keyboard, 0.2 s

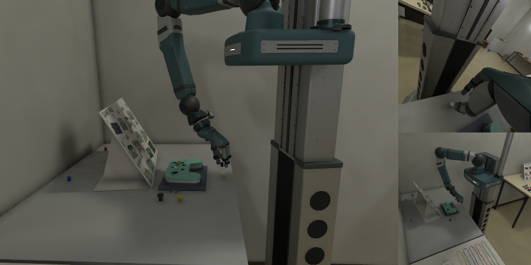R 79 335 952, 16 98 12, 63 0 -78, 12, tips 15 28 125, 15 66 125, 6 43 75. Base. Camera 1178, 0 23 97, 100 1 0

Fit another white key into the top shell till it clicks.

> d1 f8 w1 e1 x1
